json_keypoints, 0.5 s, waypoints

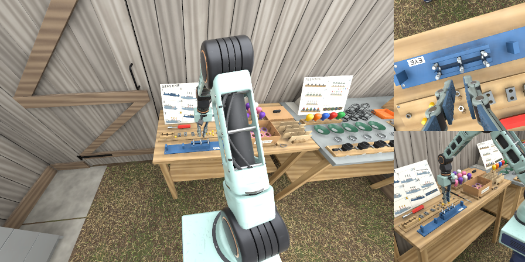R 550 29 116, 0 0 -100, 2 100 0, 18. Base. Camera 0 126 725, 68 -8 -73, -12 -99 0
{"arm": {"points": [549.1, 29.5, 236.4, 549.3, 10.3, 116.5, 550.0, 47.9, 116.3]}, "base": [0.0, 0.0, 0.000]}

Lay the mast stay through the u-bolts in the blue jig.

{"arm": {"points": [612.3, -151.3, 196.2, 612.4, -170.2, 76.3, 613.6, -132.7, 76.2]}, "base": [0.0, -0.3, 0.000]}
